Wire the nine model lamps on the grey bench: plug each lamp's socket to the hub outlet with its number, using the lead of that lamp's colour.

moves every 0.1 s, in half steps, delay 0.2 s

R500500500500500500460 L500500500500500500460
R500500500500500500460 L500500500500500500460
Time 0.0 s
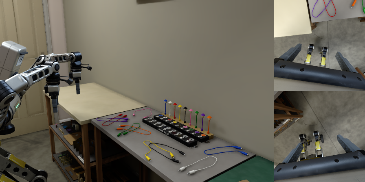C516 R397608553500600500527500404110e367569490 L408605624500600500527500404110e346564658

R500500500500500500460 L500500500500500500460
R500500500500500500460 L500500500500500500460
R500500500500500500467 L500500500500500500467
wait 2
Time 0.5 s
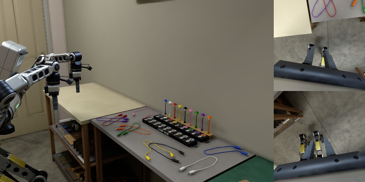C516 R397608553500600500527500404025e367569490 L408605624500600500527500404025e346564658

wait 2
R500494500 L500494500
R500486500e500486500 L500486500e500486500
R500476500e500472500 L500476500e500472502
R500468500e500464500 L500468500e500464502
R500460500e500462500 L500460500e500462500
R500452500e500458502 L500452500e500460498
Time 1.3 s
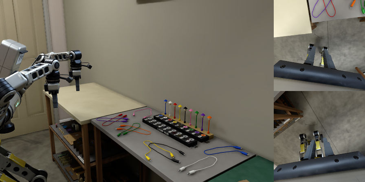C516 R397605553500600500527500404025e367565490 L408602624500600500527500404025e346561658

R500452500e500458502 L500450500e499458496
R500454500e500458500 L500454500e500458498
R500458500e500458500 L500460500e500458500
R500460500e500458500 L500460500e500458500
R500460500e500460500 L500460500e500460500
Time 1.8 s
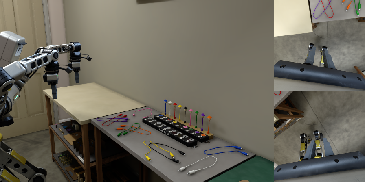C516 R397592553500600500527500404025e367554490 L408589625500600500527500404025e346549658

R500462500e500460500 L500462500e500460500
R500460500e500460500 L500460500e500460500
R500458500e500460500 L500458500e500460500
R500460500e500460500 L500460500e500460500
R500462500e500460500 L500462500e500460500
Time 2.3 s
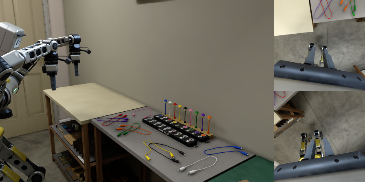C516 R397581553500600500527500404025e367543490 L408578625500600500527500404025e346538657

R500460500e500460500 L500460500e500460500
R500462500e500460500 L500462500e500460502
R500460500e500460500 L500462500e500460500
R500460500e500460500 L500460500e500460500
R500460500e500460500 L500458500e500460500
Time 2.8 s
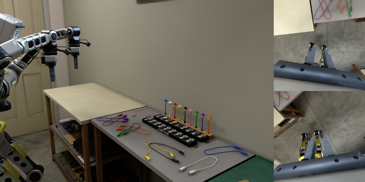C516 R397570553500600500527500404025e367532490 L408567625500600500527500404025e346527658

R500462500e500460500 L500460500e500460500
R500460500e500460500 L500462500e500460500
R500460500e500460500 L500462500e500460500
R500460500e500460500 L500460500e500460500
R500462500e500460500 L500460500e500460500
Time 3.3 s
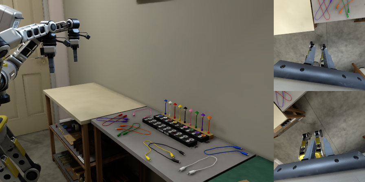C516 R397559553500600500527500404025e367520490 L408556625500600500527500404025e346516657

R500462500e500462500 L500462500e500460502
R500468500e501462498 L500468500e501462504
R500478500e501468498 L500478500e501466504
R500488500e501482498 L500488500e500480502
L500494500
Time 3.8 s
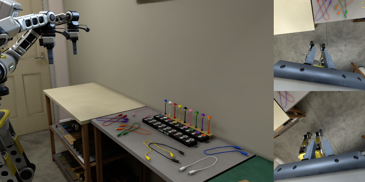C516 R397548553500600500527500404025e367509490 L408545625500600500527500404025e346505658

hold
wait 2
R500498500
B501500499
B503500495
B507500488
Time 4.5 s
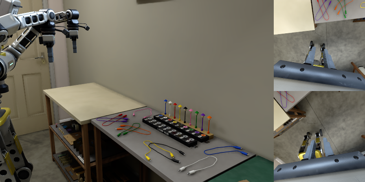C516 R397547553500600500527500404025e367507490 L408544625500600500527500404025e346502658

L502500500 B512500480
B517500472
R501500498 B521499464
L501500498 B525499457
B529499451
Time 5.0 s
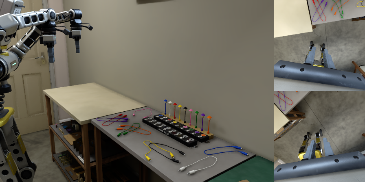C516 R400547549500600500522500402025e366507487 L415543619500600500521500402025e355502657

B533498446
B536498440
B539498435
L501500498 B541497430
B543497426
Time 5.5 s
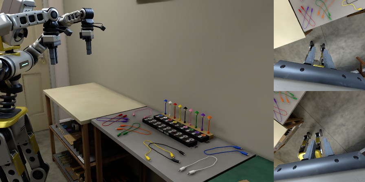C516 R407547535500600500505500400025e363507479 L435543602500600500505500400025e385502647

B545497423
R500500498 B547496421
B548496420
B548496419
L498500499 B548497418
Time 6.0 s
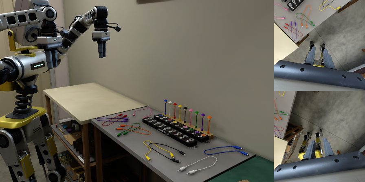C516 R414547508500600500474500404025e355507468 L461543562500600500473500404025e425502623

B548497419
B547496420
B545496422
B544497425
B542497429
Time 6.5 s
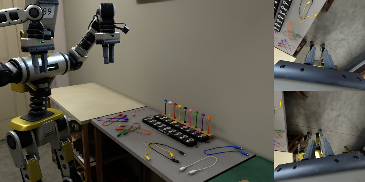C516 R412547479500600500445500416025e344507460 L473544517500600500445500416025e458502586

B540498434
B537498438
B533498443
B530498449
L500498502 B526499456
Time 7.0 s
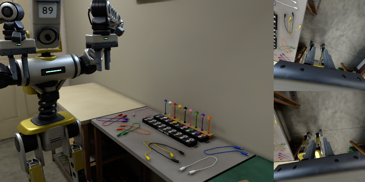C516 R403547456500600500425500434025e333507456 L472544476500600500425500434025e476502547

B522500462
R502500501 B518500469
B514500477
L500500502 B509500485
B504500493
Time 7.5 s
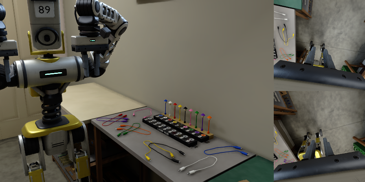C516 R395547443500600500415500447025e325507455 L467543452500600500415500447025e482502521

B501500500
R500498502 B501500507
B503500513
B505500520
B506500526
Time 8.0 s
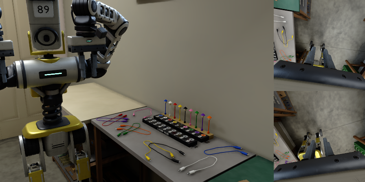C516 R394546441500600500414500449025e325507454 L466543449500600500414500449025e483502517

L502500501 B508500532
R502500501 B509500538
B510500544
B511501549
B512501554
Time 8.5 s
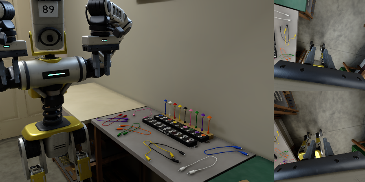C516 R407546439500600500420500440025e337507444 L478543454500600500420500440025e487502524

B514501559
B515501564
B515501568
L500500502 B516501571
B517501574
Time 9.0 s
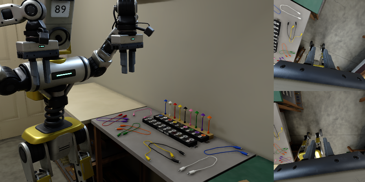C516 R431547438500600500433500426025e364507428 L497543466500600500433500426025e493502538

B517501577
R502500500 B518501580
L500500502 B518501582
B519502582
B519502583
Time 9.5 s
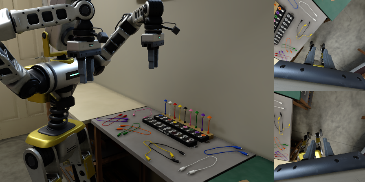C516 R468547445500600500459500409025e404507416 L522543493500600500459500409025e496502559

B519501583
B518501583
B518501582
B518502581
B518502579
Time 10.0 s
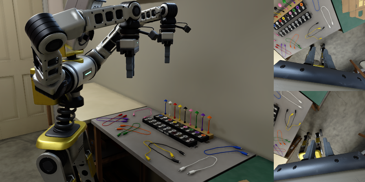C516 R502547465500600500490500400025e451507417 L538543527500600500490500400025e492502581

B518501577
B517501574
B516501570
B515501566
B514501562
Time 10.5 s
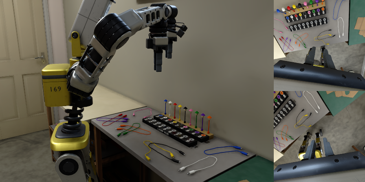C516 R526547492500600500521500402025e492507431 L542543563500600500520500402025e482502601

B513501558
B512500554
B511500548
R500500498 B509500542
L501500498 B508500537
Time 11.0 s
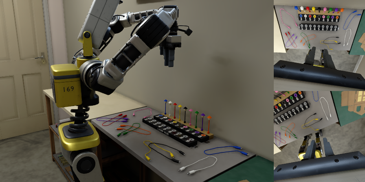C516 R539547518500600500543500410025e520507450 L538543590500600500543500410025e471502613

B507500531
B506501524
B504501518
R500500498 L500500498 B503500512
hold
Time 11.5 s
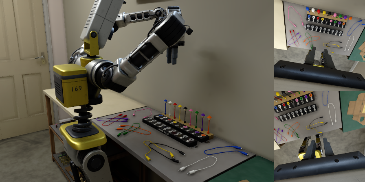C516 R543547533500600500555500416025e533507464 L533543605500600500554500416025e463502618

hold
hold
hold
hold
R500500500
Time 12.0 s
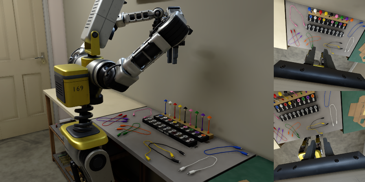C516 R544547536500600500556500417025e535507466 L532544607500600500556500417025e462502619

hold
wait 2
L501502498498498500500
L504506491496496499500
L508512484491494496500
L513516476486492495500
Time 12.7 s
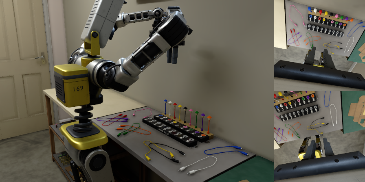C516 R544547536500600500556500417025e535507466 L532544606500600499557499418025e462502619

L515520468483488496500
L517524459477484497500
L520524452472480496500
L522524446467476498500
L522522437463472500500
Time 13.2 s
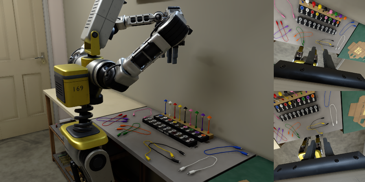C516 R544547536500600500556500417025e535507466 L536548599505599486564486425025e464505622

L523518431458468504500
L522512427452464507500
L521504425447458512500e509538529
L521496425444454517500e509544531
L522488427440452522500e507544531
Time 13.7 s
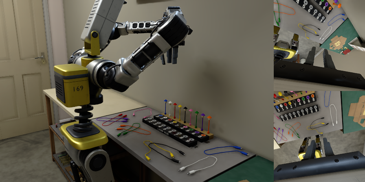C516 R544547536500600500556500417025e535507466 L543554579514585449584463461025e466512627

L521478431434452532500e507546529
L523468441429450539500e507550529
L526462453427448548500e501554531
L529458466423450555500e501556529
L530458481418452562500e500558527
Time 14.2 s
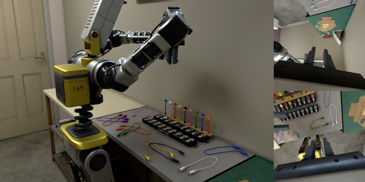C516 R544547536500600500556500417025e535507466 L550548561528547416596485524025e468524635

L534460498416454569500e498558525
L536464514413456576500e492562527
L538474530410458581500e489564525
L537488545409462583500e490566521
L536506557405466586500
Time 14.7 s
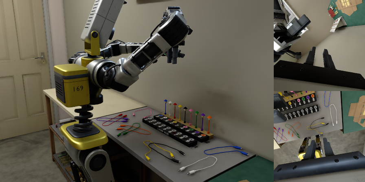C516 R544547536500600500556500417025e535507466 L559538560554501416560570539025e468540642

L534524566403468586500
L527542570403468586500
L516558570403468586500e477562514
L506576568405468584500e472560513
L497590564406468582500e473558508
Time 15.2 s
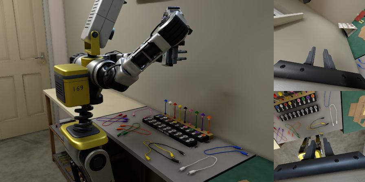C516 R544547536500600500556500417025e535507466 L567544577584490446485590460025e463557647

L485602557408466581500e471554507
L485632549427464583500e484540500
L489668542453468587500e499524494
L479682542463468589500
L453670544460462592500
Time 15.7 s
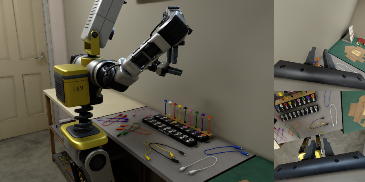C516 R544546536500600500556500417025e535507466 L565574593592528472469507405025e456572649

L425654538458458592500e492530494
L407634524461460587500e488536493
L396616510466464584500e488534493
L387594502470468583500e488528494
L385572492473474578500e488526494
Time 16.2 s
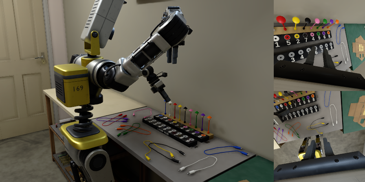C516 R544546536500600500556500417025e535507466 L546617601552582476520461410025e454580647

L388550487476478573500e488524494
L392534486479484569500e490522494
L400520486482488562500e490520494
L411508488485490557500e490518494
L420500492487494550500e492516494
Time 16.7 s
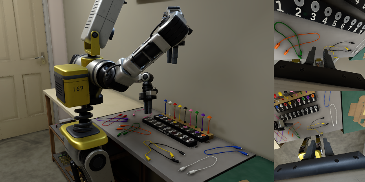C516 R544547536500600500556500417025e535507466 L515633598496591458564470429025e450587646

L431494494488498544500e493514496
L441490495491498539500e493514496
L452490497493500532500
L460490497494502526500
L471490499494500520500
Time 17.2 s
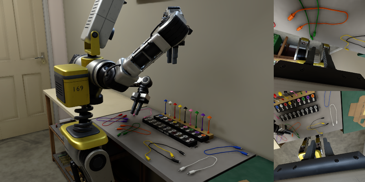C516 R544547536500600500556500417025e535507466 L496632595462576447576492435025e448592644

L480494501495500514500
L488496501498500509500
hold
hold
L501530498e501502498
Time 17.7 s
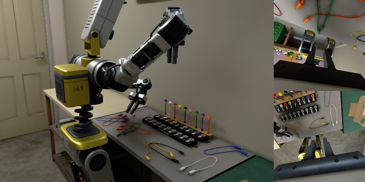C516 R544547536500600500556500417025e535507466 L490630595452567444576500435025e446593644

L501558498500502500500e506498499
L500568500e508498498
L500568502500500498500e506508492
L500568500e505518485
L500564498
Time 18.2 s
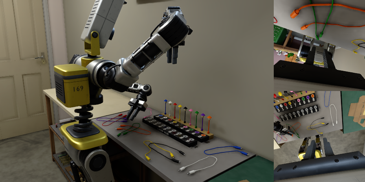C516 R544547536500600500556500417025e535507466 L490642594451567444575500434025e448593644

L500538500
L500512500
L502500500
hold
L498500499
L484506483500502500500
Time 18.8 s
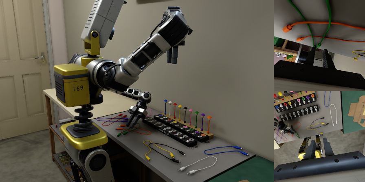C516 R544547536500600500556500417025e535507466 L490652594451567444575500434025e449596641

L472514470498504500500
L472520470
L478522476500502500500
L486524485
L494522493
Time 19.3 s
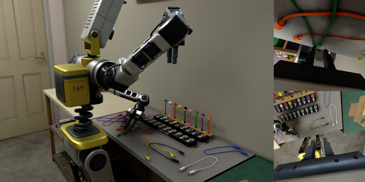C516 R544547536500600500556500417025e535507466 L485655589450567444574499433025e446598640

L498514499
hold
hold
L500500500500500500475
hold
hold
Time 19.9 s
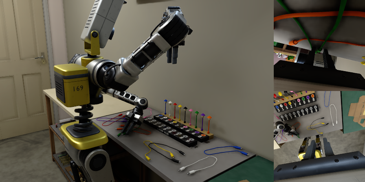C516 R544547536500600500556500417025e535507466 L483659587450567445574499432025e446600639

hold
hold
hold
L508488498501502498500
L516472496505504495500
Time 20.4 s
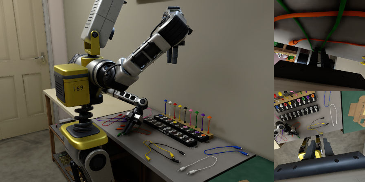C516 R544547536500600500556500417025e535507466 L483659587450567445574499432011e446600639

L523458493506506492500
L526452490508508492500
L534450488512508489500
L540452487513510485500
L550456484514514480500
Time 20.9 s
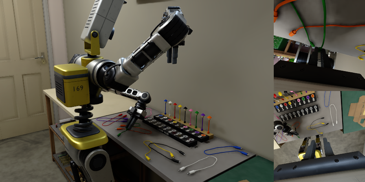C516 R544547536500600500556500417025e535507466 L489650585451573452570499429011e449597640

L559462480517514477500
L563474479519514477500e559470478
L563484479519516475500e556470475
L563492479518516473500
L563498479516516474500
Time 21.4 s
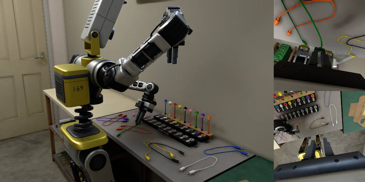C516 R544547536500600500556500417025e535507466 L504640581462588471560499420011e463590636

L565500479514516472500
L567500478514516472500
L567500478514516472500
L568498476514516470500
L572496475514516470500
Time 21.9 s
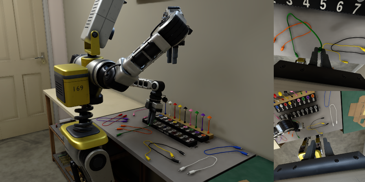C516 R544547536500600500556500417025e535507466 L522639575483598490547499411011e475585628

L572494475512516471500
L574492474509516469500
L574492474509516469500
L576490474509516469500e523482466
L578488473507516470500e521482466
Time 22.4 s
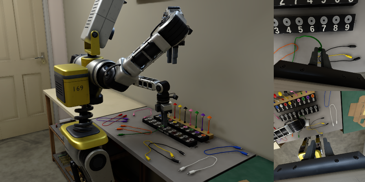C516 R544547536500600500556500417025e535507466 L543638569510599503532499405011e484581618

L578490472505516468500e517490467
L574494472505516468500
L570500475505516468500
L565508479503516469500
L554522483503516469500
